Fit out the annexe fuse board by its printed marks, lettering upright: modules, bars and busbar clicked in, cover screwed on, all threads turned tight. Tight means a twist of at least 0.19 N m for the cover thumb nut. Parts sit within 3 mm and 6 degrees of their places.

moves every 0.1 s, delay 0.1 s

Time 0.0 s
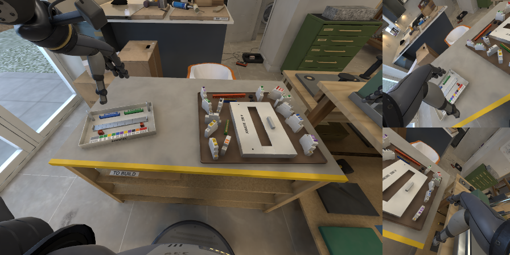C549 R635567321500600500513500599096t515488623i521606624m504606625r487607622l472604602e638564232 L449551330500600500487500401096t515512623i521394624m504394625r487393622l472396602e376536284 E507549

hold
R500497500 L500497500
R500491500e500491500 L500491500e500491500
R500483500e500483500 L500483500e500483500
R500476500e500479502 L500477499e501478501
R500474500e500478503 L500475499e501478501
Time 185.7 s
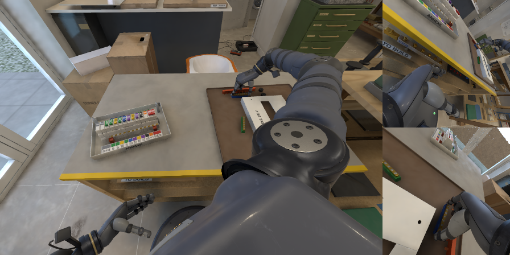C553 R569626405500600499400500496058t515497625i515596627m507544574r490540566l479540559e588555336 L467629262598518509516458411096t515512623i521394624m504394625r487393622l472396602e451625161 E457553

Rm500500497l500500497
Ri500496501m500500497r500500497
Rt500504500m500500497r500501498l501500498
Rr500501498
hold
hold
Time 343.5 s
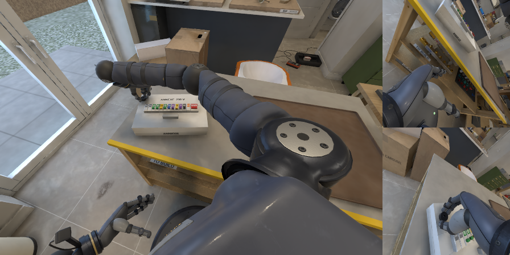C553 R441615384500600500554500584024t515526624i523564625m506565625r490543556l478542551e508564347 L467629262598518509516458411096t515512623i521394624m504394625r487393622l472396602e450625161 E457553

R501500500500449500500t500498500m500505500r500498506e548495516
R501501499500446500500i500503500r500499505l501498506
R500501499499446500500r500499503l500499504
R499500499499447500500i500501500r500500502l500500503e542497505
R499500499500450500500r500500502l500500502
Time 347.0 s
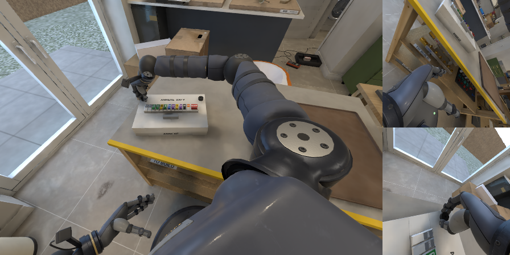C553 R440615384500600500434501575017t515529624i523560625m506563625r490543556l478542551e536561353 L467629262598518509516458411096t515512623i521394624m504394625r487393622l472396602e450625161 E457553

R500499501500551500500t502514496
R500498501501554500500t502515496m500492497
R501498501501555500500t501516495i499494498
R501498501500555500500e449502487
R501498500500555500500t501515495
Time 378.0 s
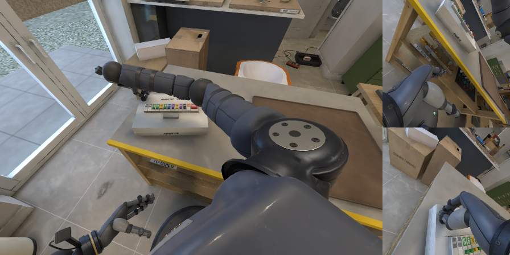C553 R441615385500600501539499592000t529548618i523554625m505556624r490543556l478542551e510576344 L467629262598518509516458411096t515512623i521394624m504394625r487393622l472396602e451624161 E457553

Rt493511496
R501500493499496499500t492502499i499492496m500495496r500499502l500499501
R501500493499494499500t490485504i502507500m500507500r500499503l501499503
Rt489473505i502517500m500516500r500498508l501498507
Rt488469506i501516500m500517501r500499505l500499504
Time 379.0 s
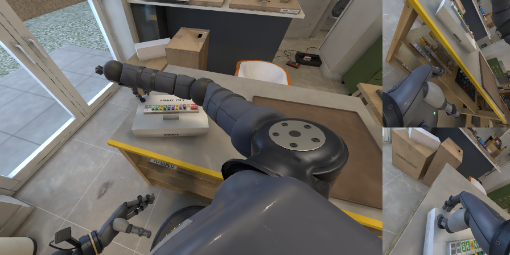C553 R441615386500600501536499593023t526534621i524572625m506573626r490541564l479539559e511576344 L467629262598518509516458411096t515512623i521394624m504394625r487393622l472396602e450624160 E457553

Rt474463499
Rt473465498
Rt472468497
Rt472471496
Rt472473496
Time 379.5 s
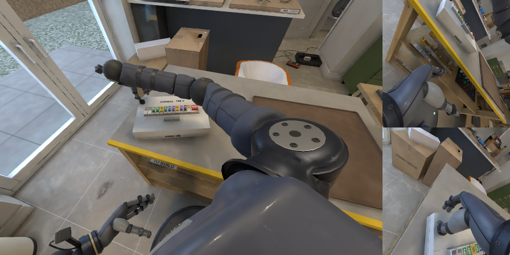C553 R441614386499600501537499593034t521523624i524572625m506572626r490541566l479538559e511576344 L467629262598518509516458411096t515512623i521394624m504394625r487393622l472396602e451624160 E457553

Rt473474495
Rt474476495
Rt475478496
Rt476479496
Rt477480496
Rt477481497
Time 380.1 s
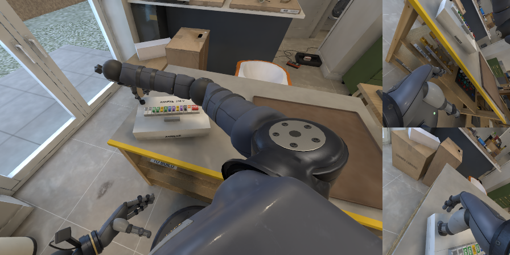C553 R441614386499600501537499593033t519524624i524572625m506572626r490541566l479538559e511576344 L467629262598518509516458411096t515512623i521394624m504394625r487393622l472396602e451624160 E457553

Rt477481497
Rt478482497
hold
Rt479482498
hold
Rt480483498
hold
Rt481483499
Rt481483499
Rt482483499
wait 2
Rt482485500
hold
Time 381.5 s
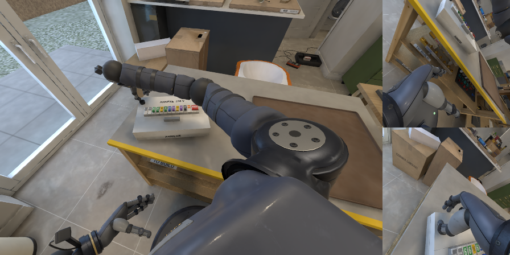C553 R441615386500600501536500593032t521525622i524572625m506572626r490541566l479538559e511576344 L467629262598518509516458411096t515512623i521394624m504394625r487393622l472396602e451624161 E457553

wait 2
Rt482484500
R502502495t481484500
R500500498
R498497501
R498493501
R498489500
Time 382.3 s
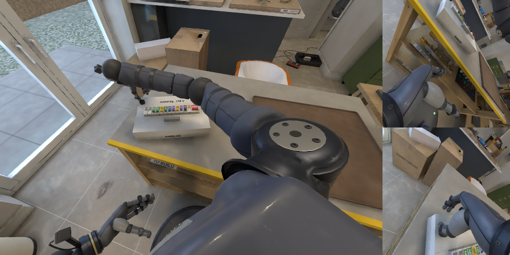C553 R440613387500600500536500593039t514518623i524572625m506572626r490541566l479538559e509575344 L467629262598518509516458411096t515512623i521394624m504394625r487393622l472396602e451625161 E457553

R500487497t488492499
R500487496500494500500t505500501m500500499
R500493495500479500500t511514501i500496499m500496498r500500498l500501498
R500497493499464500500t511507502i500502500m500502500r500499500l500501500
R502499492499456500500t506506501e543499512
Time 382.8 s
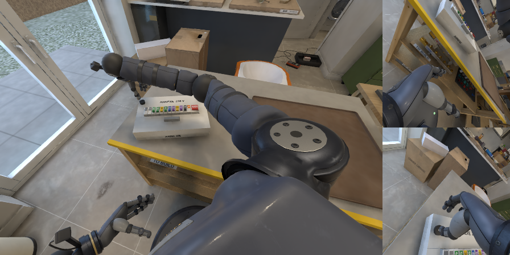C553 R440608385501600500506500600036t513519624i524570625m506571624r490540565l479539558e517574348 L467629262598518509516458411096t515512623i521394624m504394625r487393622l472396602e450625161 E457553

R502499492500454500500r500500501l500500501
R501499491499453500500
R500499491499453500500
R500499492499454501500
R501499492499454501500
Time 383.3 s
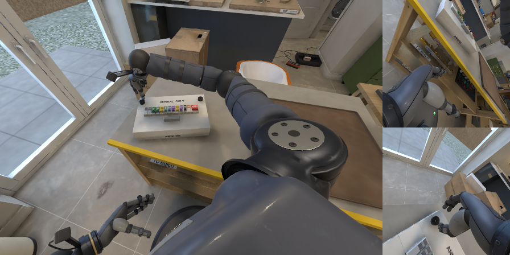C553 R440607381501600500427501569039t515520624i524574625m506574625r490540566l478539559e536573351 L467629262598518509516458411096t515512623i521394624m504394625r487393622l472396602e450625161 E457553

R501499493499453500500
R500499494499458501500
R500499497499475501500
R500500499500492501500
hold
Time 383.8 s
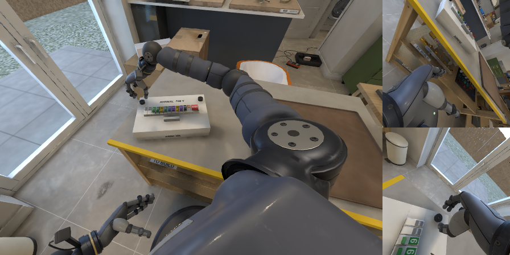C553 R440607378500600500402500518039t515520624i524574625m506574625r490540566l478539559e538572351 L467629262598518509516458411096t515512623i521394624m504394625r487393622l472396602e450625161 E457553

hold
hold
R500506499t500501500i500499500m500499500
R499512498t501507499i500497499m500497499r500500499l500500499
R500514499t500501500i500499500m500499500r499500500l501500500
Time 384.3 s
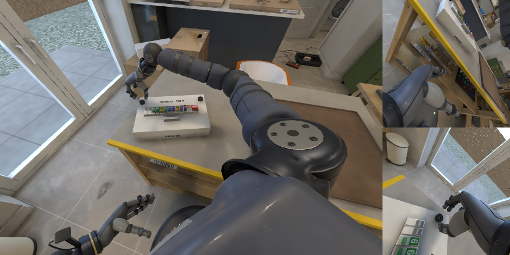C553 R440609378500600500402500518036t515522624i524573625m506573625r490540566l478539559e538573351 L467629262598518509516458411096t515512623i521394624m504394625r487393622l472396602e450625161 E457553

R500513499e500501500
R500510500r500500501l500500501
R500507500
R500505500
R500503500
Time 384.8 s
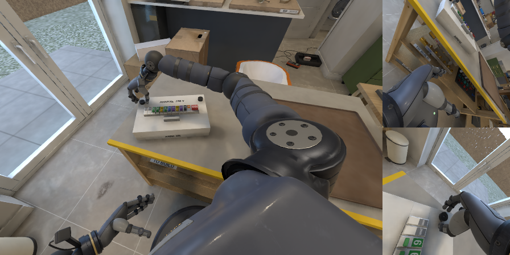C553 R440615378500600500402500519037t515521624i524573625m506573625r490540566l478539560e539574350 L467629262598518509516458411096t515512623i521394624m504394625r487393622l472396602e450625161 E457553

hold
hold
Rt500504500i500496500m500496500
Rt500505500i500495500m500495500
Ri500495500m500495500
Rt500504500i500495500m500495500
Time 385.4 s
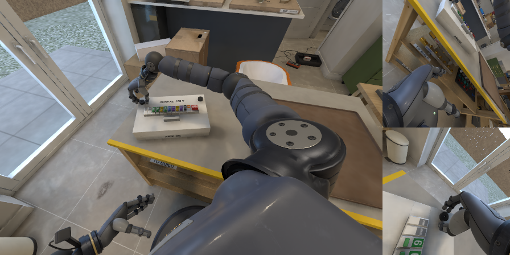C553 R440615378500600500402500518029t515525624i524569625m506569625r490540566l478539560e539575350 L467629262598518509516458411096t515512623i521394624m504394625r487393622l472396602e450625161 E457553

Rt500504500i500495500m500495500
Rt500504500i500495500m500495500
Rt500499500i500495500m500495500
Ri500497500m500498500
Rt501511497i499495498m500496498r500500499l501500499
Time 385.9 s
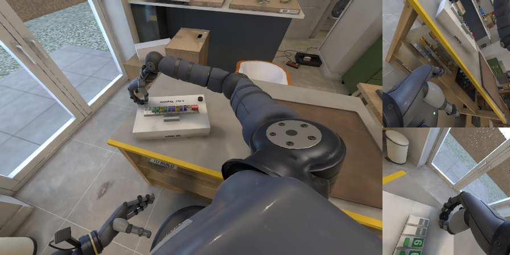C553 R440615378500600500402500518021t515527625i524563626m506563626r490540566l478539560e539575350 L467629262598518509516458411096t515512623i521394624m504394625r487393622l472396602e450625161 E457553

Rt502522493i498491496m500491495r500500497l501500497
Rt503529490i498487495m500487494
Rr500500497l501500497
Ri498486495r500500497l501500498
Rr500500497l500500498
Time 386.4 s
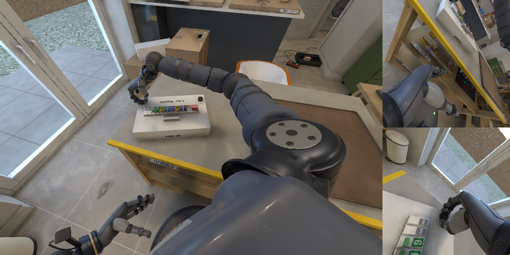C553 R440615378500600500402500519017t515530624i524562625m507561625r490540563l479539556e539575350 L467629262598518509516458411096t515512623i521394624m504394625r487393622l472396602e450625161 E457553

Rr500500497l500500498
hold
Rr500501497l500501498
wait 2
Rr499501498l500501498
hold
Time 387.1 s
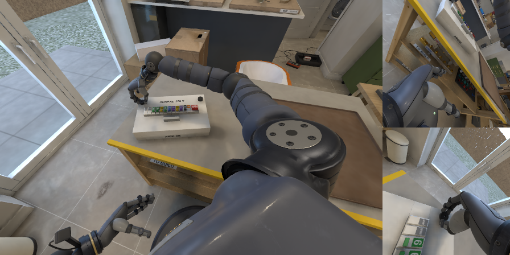C553 R440615378500600500402500519017t515530624i524562625m507561625r490541557l478541552e539575350 L467629262598518509516458411096t515512623i521394624m504394625r487393622l472396602e450625161 E457553

R499499498
Rr500502499l500501499
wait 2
R499499498499518500500e501506498
R499499499499534500500e500511496
R499499499500527501500
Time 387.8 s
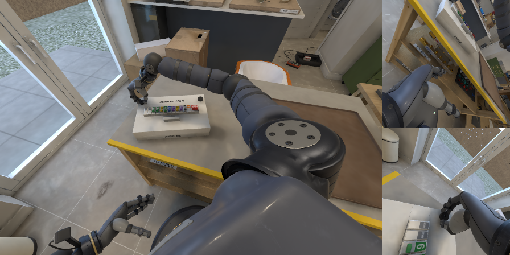C553 R440615378501600499407501536017t512530624i524561625m507562625r490543556l478542551e539576350 L467629262598518509516458411096t515512623i521394624m504394625r487393622l472396602e450625161 E457553

Rt509527490i498489496m498486493
hold
hold
hold
R500499501500519499500
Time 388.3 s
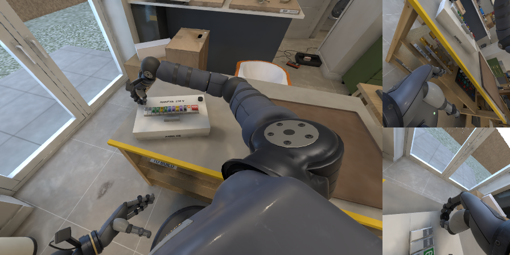C553 R440615377500600499413500550016t513530624i524559624m506563625r490543556l478542551e539578349 L467629262598518509516458411096t515512623i521394624m504394625r487393622l472396602e450625161 E457553

R500498501500535499500
R500498501501526500500t508526490m499485493
R501498502501510501500
Rt512527490i498494498m499483493
hold
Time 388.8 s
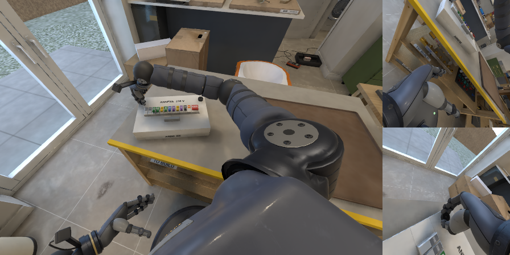C553 R440615377500600499435500576015t510531624i523557624m506564625r490543556l478542551e536579348 L467629262598518509516458411096t515512623i521394624m504394625r487393622l472396602e450625161 E457553

hold
R502499502500497499500t507514496i500497498m499491496
R502499502500494499500t499500500i501500500m499500500
R502499502500496500500t500498500i500501500m500501500
Rt500497500i500502500m500502500
Rt500497500i499503500m500503500
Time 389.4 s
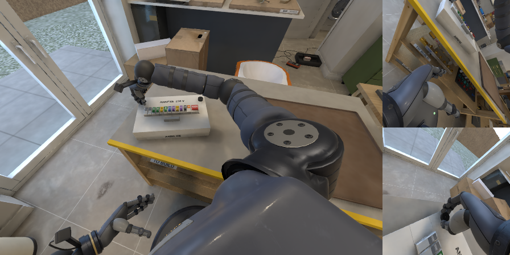C553 R440615377500600499430500572019t511528624i524559625m506566626r490543556l478542551e536579349 L467629262598518509516458411096t515512623i521394624m504394625r487393622l472396602e450625161 E457553

Rt501493500i500510500m500507500r500499502l500499501
Rt502494500i500513500r500497503l501497503
R500500500t503496500r500499505l500498504
Rt503499500i500504500r500499503l501499506
Ri500500501r500499506
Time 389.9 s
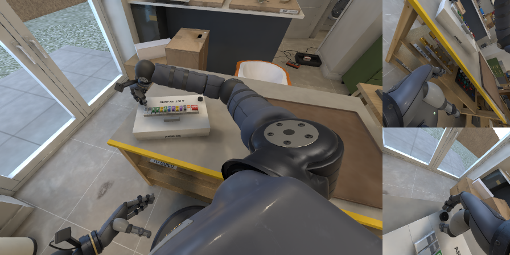C553 R440615378500600499431501572036t513521624i524573625m506573626r490541560l478540554e536579349 L467629262598518509516458411096t515512623i521394624m504394625r487393622l472396602e450625161 E457553

R500501500r500499505l501500504
Rr500500504
hold
Rr500500501
R500492499t501497501i500503500m500502500
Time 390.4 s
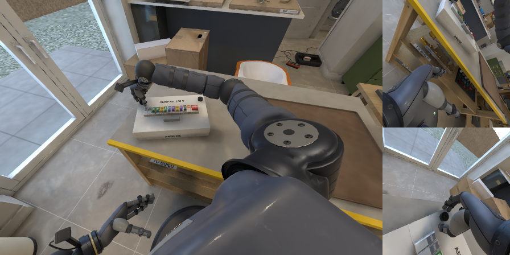C553 R440615378500600499430501572036t514521624i524572625m506573626r490540565l479540559e536579349 L467629262598518509516458411096t515512623i521394624m504394625r487393622l472396602e450625161 E457553

R500479499
R502465496t500492500i500508500m500508499
R505456490t500487500i500514500m500514500
R507454484t500488500m500512500
R509459479
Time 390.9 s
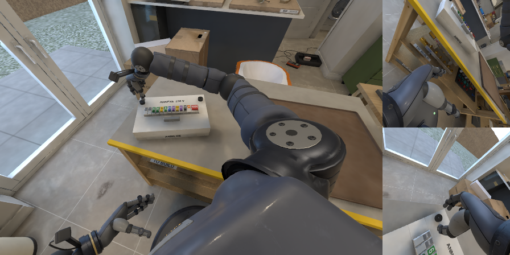C553 R441599375500600499430500572059t515510625i524584626m506585626r490540566l479540559e536573351 L467629262598518509516458411096t515512623i521394624m504394625r487393622l472396602e450625161 E457553

R509467480e502485504
R507476484e501488503
R504485490e500493502
R502494496
hold
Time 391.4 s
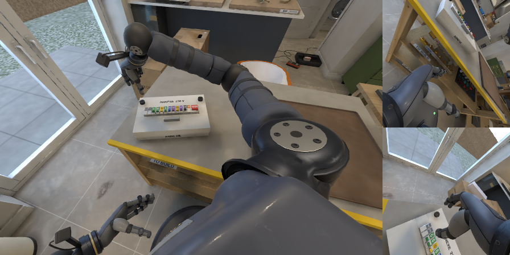C553 R445585366500600500430500572068t515505625i524588626m506588626r490540566l479540559e537567352 L467629262598518509516458411096t515512623i521394624m504394625r487393622l472396602e450625161 E457553

hold
hold
hold
hold
hold
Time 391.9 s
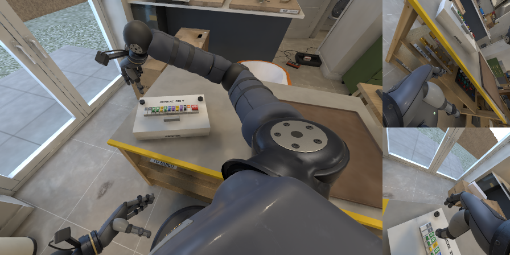C553 R445585366500600499430501572068t515505625i524588626m506588626r490540566l479540559e537567352 L467629262598518509516458411096t515512623i521394624m504394625r487393622l472396602e450625161 E457553

hold
hold
hold
hold
hold
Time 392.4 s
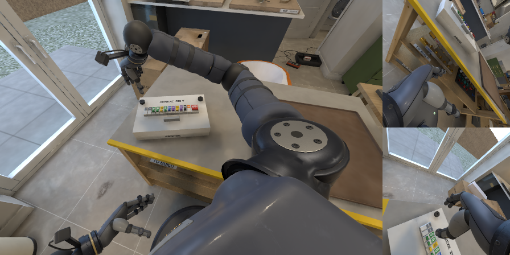C553 R445585366500600499430501572068t515505625i524588626m506588626r490540566l479540559e537567352 L467629262598518509516458411096t515512623i521394624m504394625r487393622l472396602e450625161 E457553

done
